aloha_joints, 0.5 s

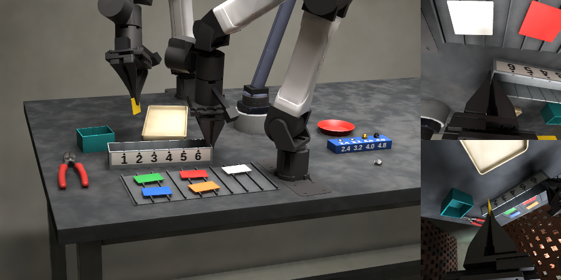R joints 49 15 94 44 78 -3, 301 32 103, 13 47 -87, -84 52 16, 1. L joints 52 -15 139 52 86 -48, 185 172 26, -1 -11 -99, 98 -18 1, 1. Camera 698 1415 513, -36 -87 -33, -93 37 3
[0.909, -0.264, 2.425, 0.905, 1.495, -0.841, 0.02, 0.861, 0.260, 1.641, 0.771, 1.355, -0.061, 0.01]

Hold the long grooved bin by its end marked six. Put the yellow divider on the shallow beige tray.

[0.909, -0.264, 2.425, 0.905, 1.495, -0.841, 0.00, 0.810, -0.113, 2.328, 0.237, 1.293, 0.629, 0.00]
